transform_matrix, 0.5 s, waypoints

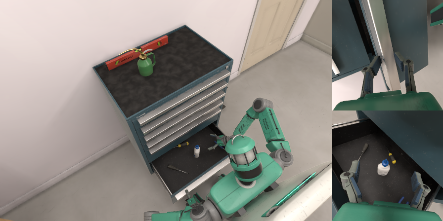R 463 -165 494, 60 55 -58, 68 -73 0, 112. L 252 215 392, 86 -19 -48, -49 1 -87, 34. Base. Camera -54 440 2039, 53 -25 -81, -53 -84 -8
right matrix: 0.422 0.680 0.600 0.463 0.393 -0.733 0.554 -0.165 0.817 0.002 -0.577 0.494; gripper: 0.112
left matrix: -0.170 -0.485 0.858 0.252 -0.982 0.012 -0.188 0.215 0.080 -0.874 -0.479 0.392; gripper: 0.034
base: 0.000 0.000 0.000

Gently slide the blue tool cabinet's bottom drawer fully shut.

right matrix: 0.421 0.680 0.600 0.464 0.394 -0.733 0.554 -0.166 0.817 0.003 -0.577 0.493
left matrix: -0.169 -0.489 0.856 0.446 -0.982 0.008 -0.189 0.217 0.086 -0.872 -0.481 0.391; gripper: 0.026
